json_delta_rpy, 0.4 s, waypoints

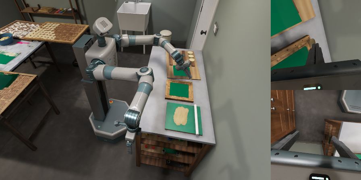R 496 -637 1049, 0 0 -100, 0 100 0, 128. L 826 151 971, 64 -9 -76, 75 -11 65, 2. Base. Camera 637 -1054 1971, -19 66 -72, 96 26 -1

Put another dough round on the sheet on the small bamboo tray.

{"right": {"position": {"x": 0.0, "y": -0.7, "z": -0.7}, "rotation": {"roll": 0.0, "pitch": -0.1, "yaw": 0.0}}, "left": {"position": {"x": -10.2, "y": -134.5, "z": -11.1}, "rotation": {"roll": -0.1, "pitch": -1.3, "yaw": -7.2}, "grip": 0.03}}
